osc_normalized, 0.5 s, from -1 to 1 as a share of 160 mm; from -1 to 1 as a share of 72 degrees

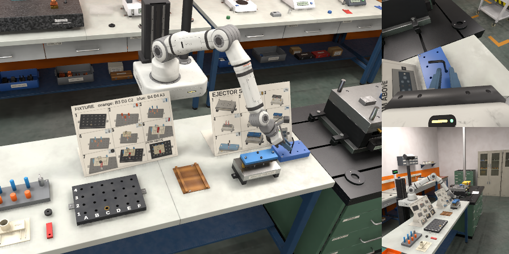R 651 418 69, 26 70 -67, 94 -35 0, 19. Base. Camera 1633 -515 1150, -71 31 -63, 34 94 8

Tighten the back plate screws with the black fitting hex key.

[-0.046, -0.028, 0.285, -0.071, -0.139, 0.426, 0.66, 0.000, 0.000, 0.000]
